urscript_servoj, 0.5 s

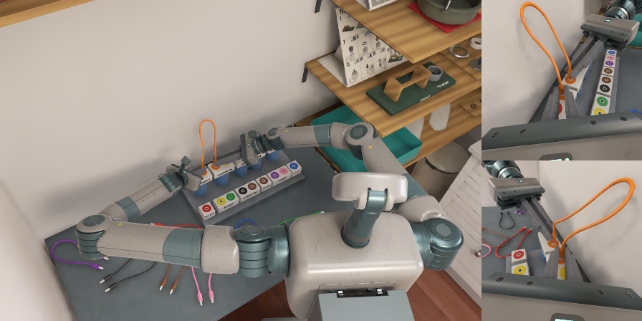R joints 83 -7 -121 58 5 23 82, 649 316 157, 0 87 -49, 100 1 0, 13. L joints 52 78 -80 113 48 -15 27, 612 378 157, 69 -42 -58, -52 -86 0, 13. Torso joints 802. Base. Camera -462 338 1559, 62 -6 -78, -6 -100 3
servoj([1.4421, -0.1176, -2.1174, 1.0036, 0.0896, 0.4061, 1.4311]) # right
rq_move(229) # right
servoj([0.9067, 1.3592, -1.4026, 1.9765, 0.8310, -0.2657, 0.4709]) # left
rq_move(230) # left
set_torso([0.802])
set_base([0.000, 0.000, 0.0000])

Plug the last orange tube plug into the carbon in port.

servoj([1.3942, -0.1427, -2.1233, 0.9258, 0.0811, 0.4401, 1.4154]) # right
rq_move(255) # right
servoj([0.8735, 1.3277, -1.4055, 1.9310, 0.8058, -0.2405, 0.4773]) # left
rq_move(254) # left
set_torso([0.801])
